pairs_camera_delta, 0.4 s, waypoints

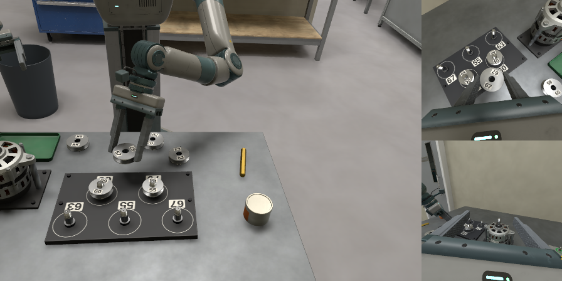R -550 -175 878, 46 64 -61, -89 32 -33, 128. L -226 31 920, -27 95 15, -92 -30 25, 67. Camera 718, 8 -77 -63

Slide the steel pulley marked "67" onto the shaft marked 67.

R: position x=+0 y=+0 z=+0 rotation rx=-0.1 ry=+0.0 rz=+0.0 | L: position x=+121 y=+83 z=-87 rotation rx=-0.1 ry=-7.4 rz=-6.1 grip=-10
